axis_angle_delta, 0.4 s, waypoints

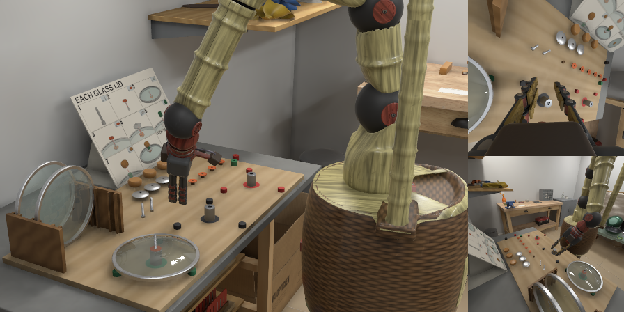R 512 57 113, 24 -48 -84, 9 -85 51, 38. Base. Camera -51 1391 772, 28 -89 -37, -95 -30 1

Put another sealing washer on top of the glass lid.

position: 5.3 -13.6 -2.3; rotation: 0.83 0.26 -0.49 26.8
base: 0.0 0.0 0.0
